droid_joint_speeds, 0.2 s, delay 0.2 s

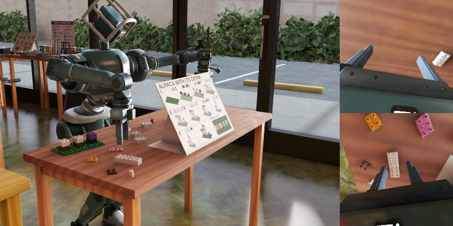R joints 107 46 -115 64 -74 84 -11, 567 -386 84, 1 0 -100, -42 91 -1, 47. L joints 111 79 -100 113 98 -98 34, 380 382 117, 0 0 -100, 0 -100 0, 110. Torso joints 221. Base. Camera 1520 -1263 503, -62 74 -24, 77 64 1

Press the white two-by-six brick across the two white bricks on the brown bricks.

[-0.16, -0.12, 0.02, -0.25, 0.04, -0.04, -0.02, 0.57, 0.00, 0.00, 0.00, 0.00, 0.00, 0.00, 0.00, 0.00, 0.000, 0.000, 0.000, 0.00]
